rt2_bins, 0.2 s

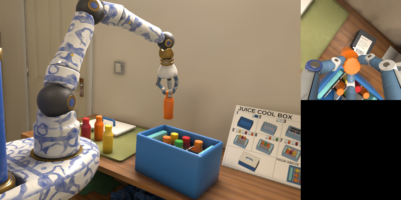R 584 -126 310, 37 5 -93, 12 -99 0, 28, tips 0 -20 146, 20 12 146, -19 11 146. Base. Camera -398 -620 493, 84 51 -20, 53 -85 6

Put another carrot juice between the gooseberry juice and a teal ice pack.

0 103 99 128 127 130 128 232 128 128 128 128 128 128 128 128 128 128 128 128
